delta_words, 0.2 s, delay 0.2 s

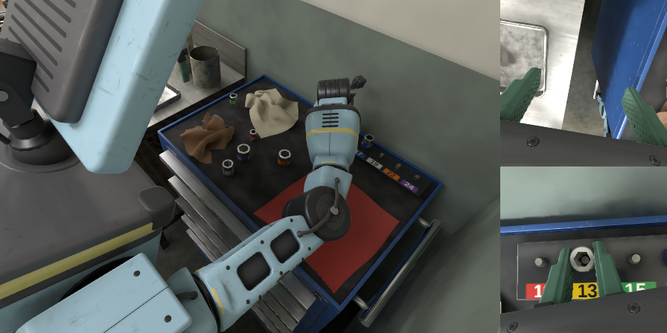R 272 581 645, 34 82 45, 79 1 -62, 22. L -225 519 808, 4 100 3, 66 0 -75, 88. Base. Camera 761, 1 78 63, 100 -1 0

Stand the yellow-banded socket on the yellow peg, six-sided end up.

R right 0 open 14 B500500500
